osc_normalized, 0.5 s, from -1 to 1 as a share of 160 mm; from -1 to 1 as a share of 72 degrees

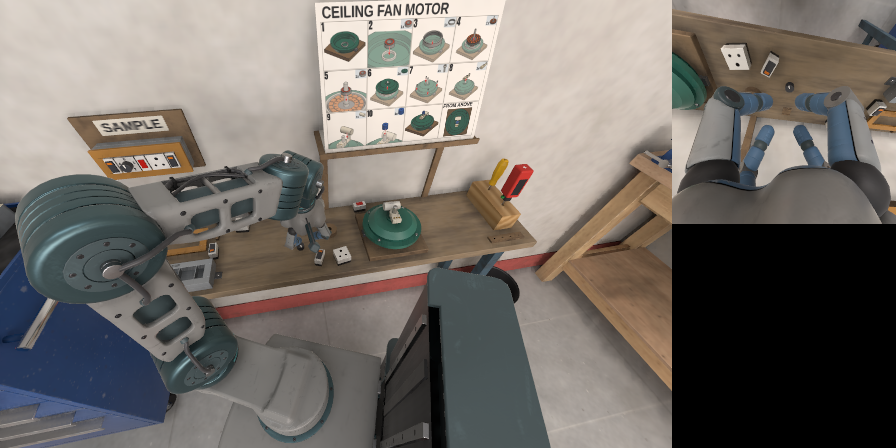R 137 -349 175, 14 -32 -94, 96 -20 21, 47, tips 0 -33 157, 33 0 157, 0 33 157, -33 0 157. Base. Head -78 48. Camera -43 85 702, 14 -66 -74, -98 -21 0

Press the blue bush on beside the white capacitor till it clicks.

[0.636, 0.366, -0.009, 0.008, 0.010, 0.054, 0.41, 0.000, 0.000, 0.000, 0.000, 0.000, 0.000, 0.000, 0.000, 0.000, 0.000, 0.000, 0.000, 0.000, 0.000, 0.000, 0.000, 0.000]
